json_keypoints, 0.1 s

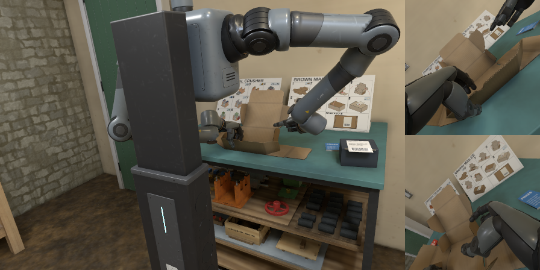R 463 -164 134, 21 94 -27, 95 -26 -18, 36, tips 17 10 124, 27 83 125, 6 44 75, -13 40 67. L 396 29 59, 35 0 -94, -93 15 -35, 36, tips 16 -20 124, 26 -73 125, 6 -73 124, -15 -74 121. Base. Camera -665 -506 482, 79 53 -30, 53 -84 -10
{"right": {"points": [438.4, -276.4, 166.5, 436.7, -156.2, 139.1, 490.3, -171.0, 129.0], "thumb": [16.8, 10.2, 123.6], "index": [26.8, 82.5, 124.9], "middle": [5.6, 43.7, 74.9], "ring": [-13.1, 40.2, 66.9]}, "left": {"points": [353.5, 28.2, 171.2, 369.6, 32.9, 49.1, 421.8, 24.6, 68.7], "thumb": [16.4, -20.2, 123.6], "index": [25.9, -73.3, 124.9], "middle": [5.6, -73.0, 124.4], "ring": [-15.0, -73.8, 121.3]}, "base": [0.0, 0.0, 0.000]}

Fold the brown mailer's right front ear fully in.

{"right": {"thumb": [16.9, 10.0, 123.6], "index": [26.7, 82.7, 124.9], "middle": [5.6, 43.7, 75.4], "ring": [-13.1, 39.6, 66.5]}, "left": {"points": [350.0, 28.8, 180.1, 366.3, 33.5, 58.0, 418.2, 25.3, 77.5], "thumb": [16.6, -20.3, 123.6], "index": [26.0, -72.9, 124.9], "middle": [5.6, -72.5, 124.8], "ring": [-15.3, -73.3, 121.3]}}
